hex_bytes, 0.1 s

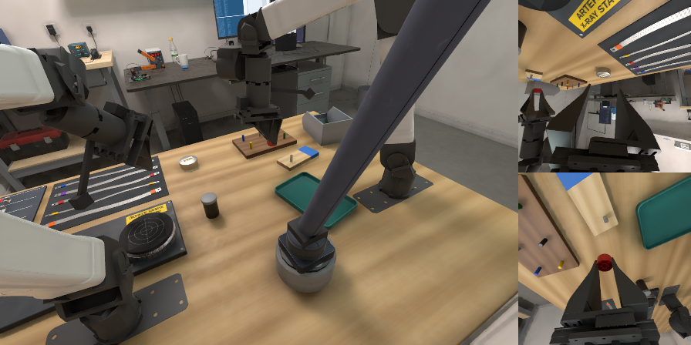R 17 296 556, -8 99 -13, 40 -9 -91, 24. L -279 274 429, 19 72 67, -92 -10 37, 46. Camera 385, -4 59 81, 100 6 0

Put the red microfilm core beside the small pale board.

7A081D8557EF7F168CC047B777A81D90A82790A62B
